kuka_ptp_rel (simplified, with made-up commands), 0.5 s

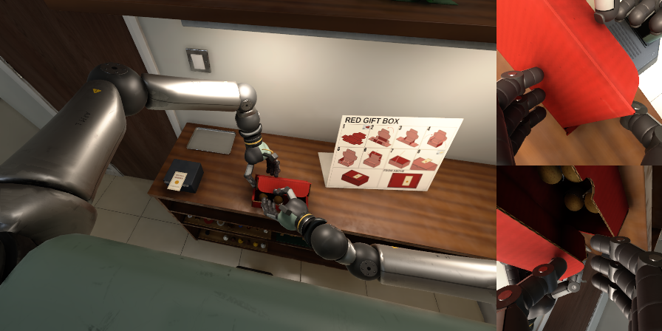R joints 43 53 -103 135 26 -46 -83, 405 -18 127, 62 56 -55, -78 40 -48, 24, tips 0 -22 145, 23 20 147, 0 20 146, -23 20 147. L joints 88 21 -108 84 -63 25 114, 490 28 109, -31 -31 -90, -76 65 3, 70, tips 0 45 145, 23 -43 146, 0 -43 147, -23 -43 147. Torso joints 841. Base. Head 11 55. Camera 124 14 707, 56 11 -82, 19 -98 0

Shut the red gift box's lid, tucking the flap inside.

R: PTP_REL {A1 -1.32, A2 -1.10, A3 -0.28, A4 -3.39, A5 0.81, A6 2.48, A7 -0.30}
R: GRIP(22.2)
R: SET_thumb({thumb_x 0.0, thumb_y 0.2, thumb_z -0.9})
L: PTP_REL {A1 -0.46, A2 2.12, A3 0.31, A4 5.72, A5 2.42, A6 -6.67, A7 0.76}
L: GRIP(69.4)
